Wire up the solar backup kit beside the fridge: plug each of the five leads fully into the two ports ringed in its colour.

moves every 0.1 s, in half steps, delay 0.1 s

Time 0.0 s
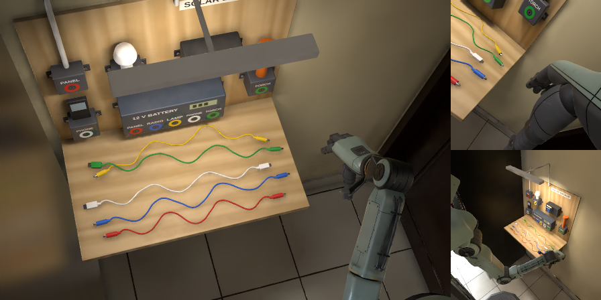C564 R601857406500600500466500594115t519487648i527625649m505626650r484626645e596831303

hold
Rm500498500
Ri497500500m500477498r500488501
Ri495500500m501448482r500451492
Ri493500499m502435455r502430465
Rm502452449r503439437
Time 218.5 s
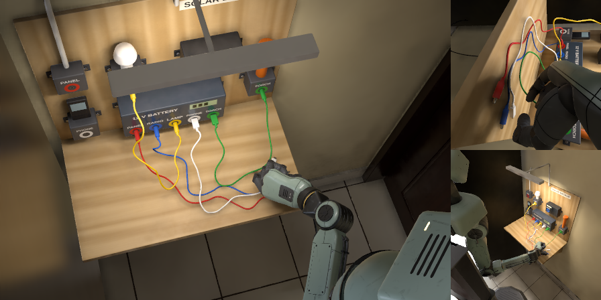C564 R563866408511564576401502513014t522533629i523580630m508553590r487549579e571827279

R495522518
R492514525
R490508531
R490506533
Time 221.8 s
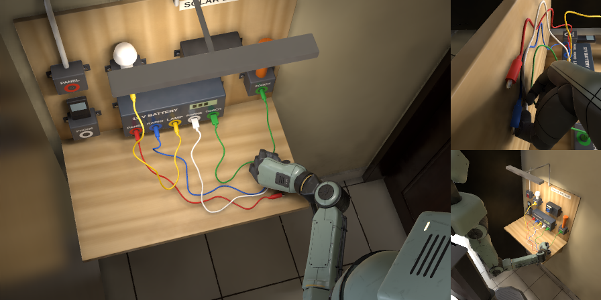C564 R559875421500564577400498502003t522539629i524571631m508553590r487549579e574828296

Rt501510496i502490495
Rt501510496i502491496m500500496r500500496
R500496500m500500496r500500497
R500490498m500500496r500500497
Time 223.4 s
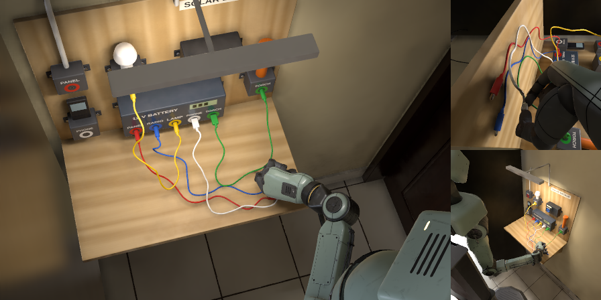C564 R561865410500564577400498502002t521540629i524568631m508554576r487551568e572828285

R487472487498498502500
R474446470494494502500
R457444453490486499500t501506497i501494497
R440452442486478499500t501508497i501493497
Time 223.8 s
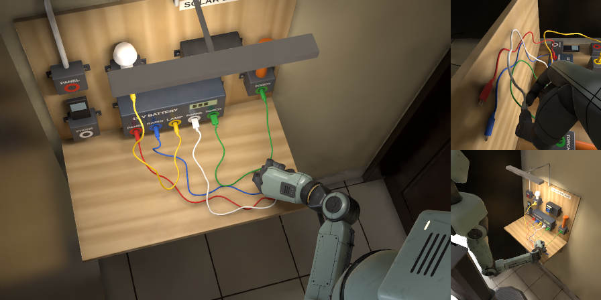C564 R558859407498565576400497500002t522540629i525568631m508554576r487551568e572828284

R425466439482476499500i501492496
R416478444482476499500t502510496i502491496
R407486455488478501500t502511495i502490495
R401490465492482501500
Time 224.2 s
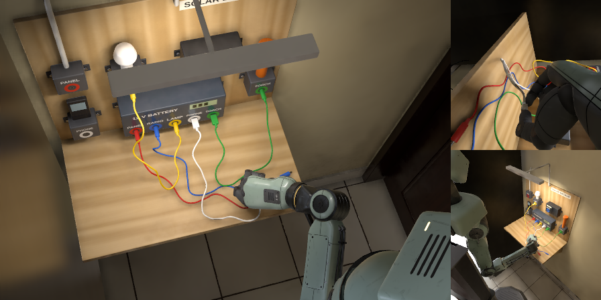C564 R542851393487574566401498483002t521540629i524568631m508554576r487551568e572828282

R398492471496486502500
R396494477500488504500
R394496479502490506500
R392494480504492506500
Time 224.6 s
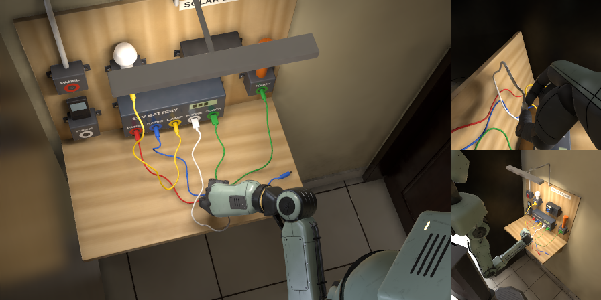C564 R516850386479575562404496473002t522540629i525568631m508554576r487551568e575828283

R394496479504494506500
R394498479505494508500
R393498484505494508500
R393500488506496506500
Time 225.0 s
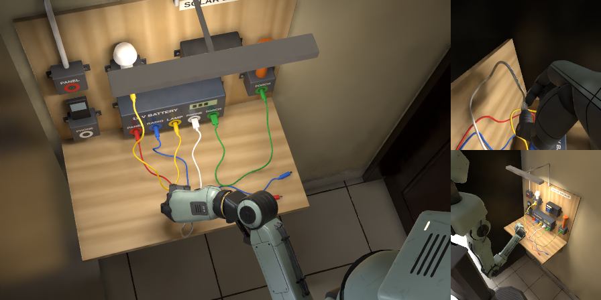C564 R496849383475573564405495469002t522540629i525568631m508554576r487551568e575828285

R392504498506498504500
R392506510506500504500
R395508524506502504500
R400512537508502503500
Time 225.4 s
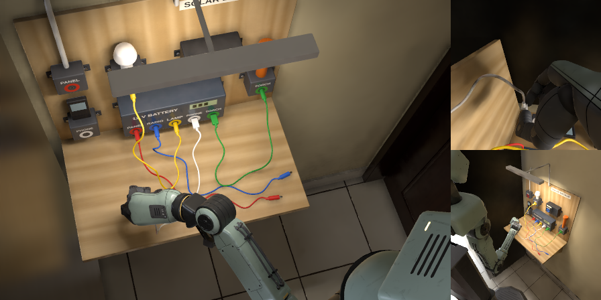C564 R469849384473569567405494469002t522540629i525568631m508554576r487551568e566828297

R405512549508502501500
R412512558506502500500
R422508566506502500500
R437506567
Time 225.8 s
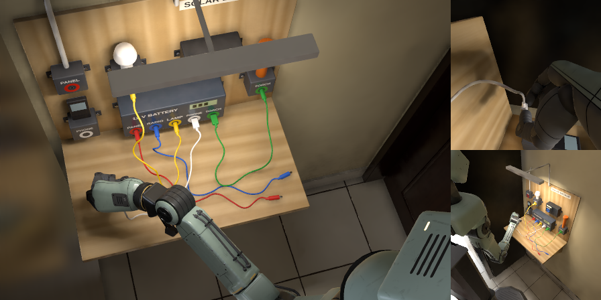C564 R451851394475566571405496471002t521540629i525568631m508554576r487551568e555825307

R456502559504500500500
R475500550
R490500529
R497498508
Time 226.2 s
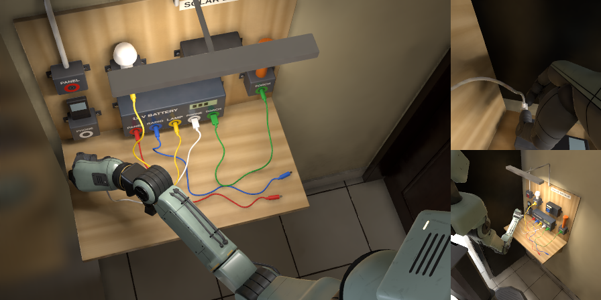C564 R441852408476564573404497471002t521540629i525568631m508554576r487551568e544819318

Rt502510496i501491496
Rt502506497i501494497
R500500502t502505498i501495498
R495502514500500502500
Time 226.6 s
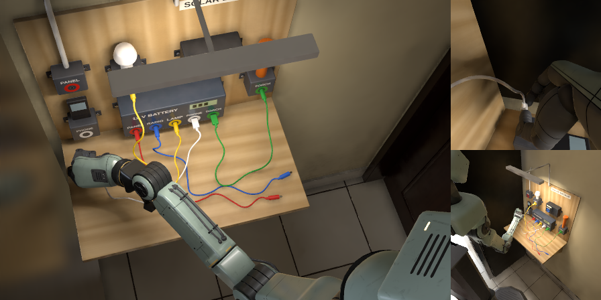C564 R441852408476564573404497471002t522540629i524568631m508554576r487551568e544819318

R492500529
R491500537500500502500
R491500539500500502500
R490500533
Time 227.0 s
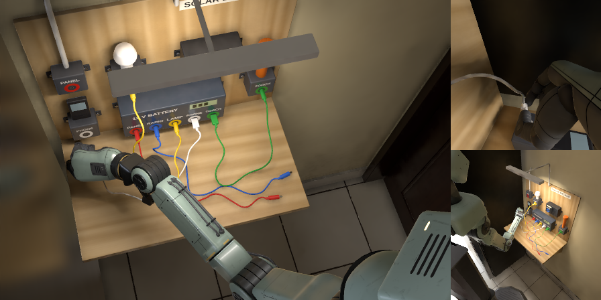C564 R439852413475563573404496471002t522540629i525568631m508554576r487551568e542817322

R492498525
R495498516
R497500512
R497500510
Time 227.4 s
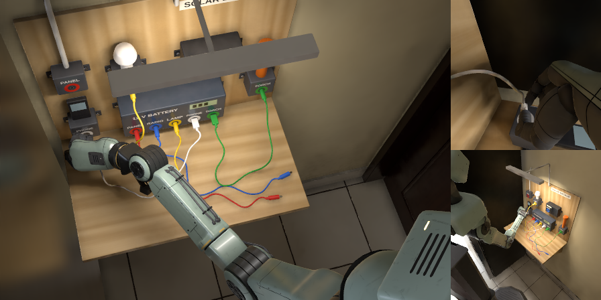C564 R437852419475563573404495471002t522540629i525568631m508554576r487551568e539815327

R499498510
R499500508
R499500508t501506497i501495497
Rt500507497i501494497
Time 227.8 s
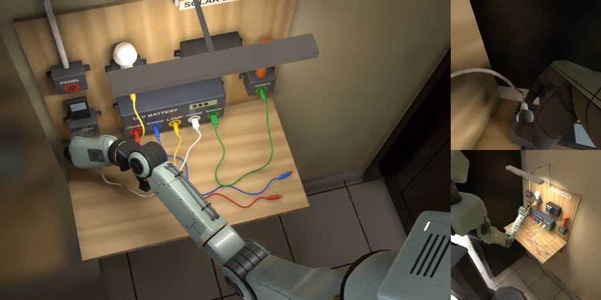C564 R437852421475563573404495471002t523540629i525568631m508554576r487551568e538814328

Rt500508497i501493497
Rt500509496i501492496
Rt501510496i502491496
Rt502514494i503488494m500500501
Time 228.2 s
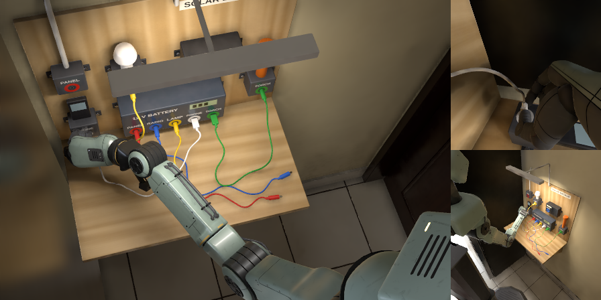C564 R437852421475563573404495471002t522540629i524568630m508554576r487551568e538813328

R499502508502498498500t503522488i504480488r500500501
R499502510504498498500t504528483i504475482
R497502512504498500500
R495500514504498500500t505528483m500500499r500500499
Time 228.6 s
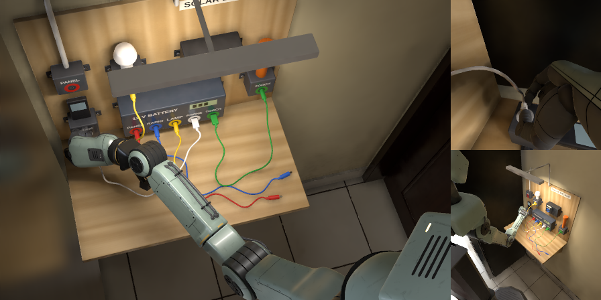C564 R437852422474562574405496470002t522540628i526568630m508554577r487551568e537813329

R495500516
R493500519
R493502519
R493502517
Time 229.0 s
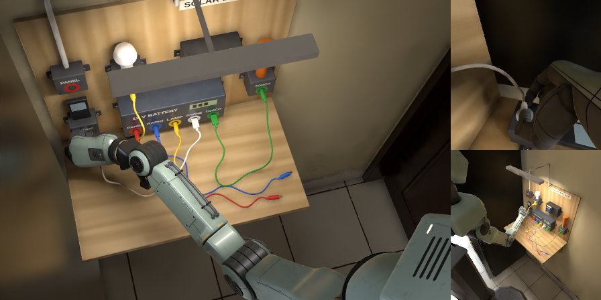C564 R437852423474561574405497469001t523541628i525568631m508554576r487551567e537813329

hold
hold
R498502506
hold
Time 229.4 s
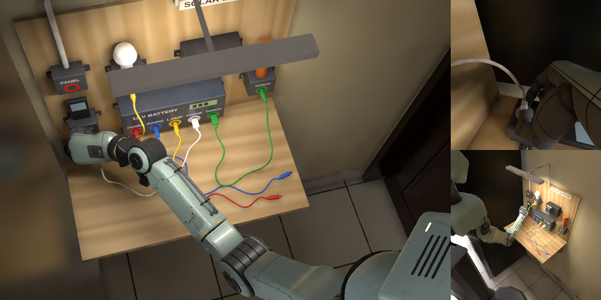C564 R436852424474561574405497469001t523541628i525568631m508554576r487551567e536812331

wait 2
R498500504
R498500502t502522488i503479486
Rt501508497i501492496
Rt500499500i499500500
Ri500501500
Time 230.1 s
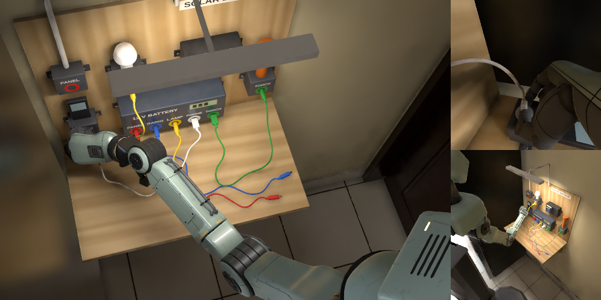C564 R436852424474561574405497469001t523541629i526568631m508554576r487551567e537812330

Rt500499500i500501500
Rt500499500i500501500
Rt500497500i500503500
Rt500495500i500505500
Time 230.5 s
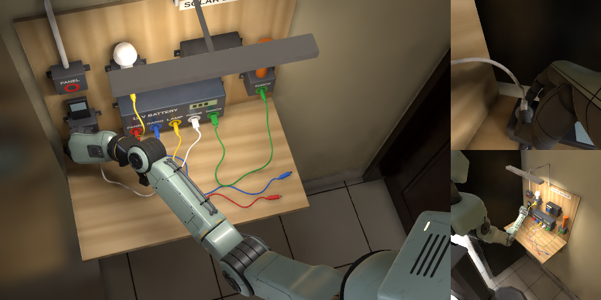C564 R436852424474561574405497469004t523539629i525570631m508554576r487551567e536812331

hold
Rt500499500i499503500m500499506r500498505
R502500498t500502500m500498509r500499506
R503502490498500498500t499503500m500499510r500500508
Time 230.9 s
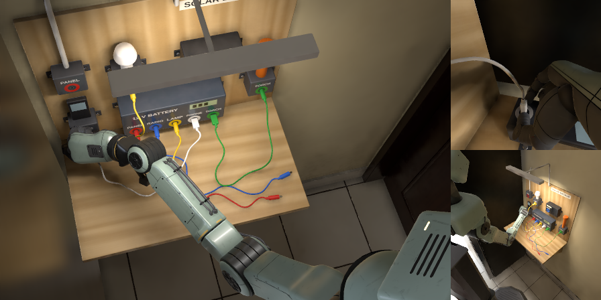C564 R436852424474561574405497469011t523534629i525575631m508554577r487551568e536812331

R507502481498502496500m499500507r500499507
R508502477498504494500m499500505r500499506
R510502475498504494500r500498504
R509504479498502494500m500500502
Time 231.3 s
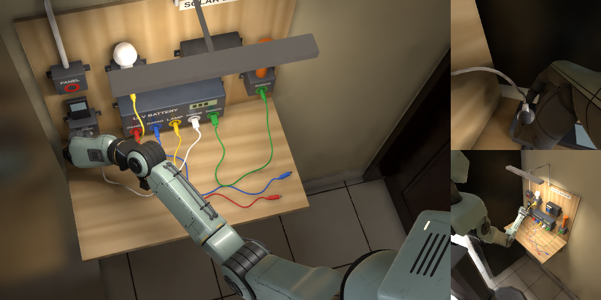C564 R437852421477563574404499470008t522537629i524575631m508552588r487549578e537814328

R505504486498502496500
R502500494
hold
hold
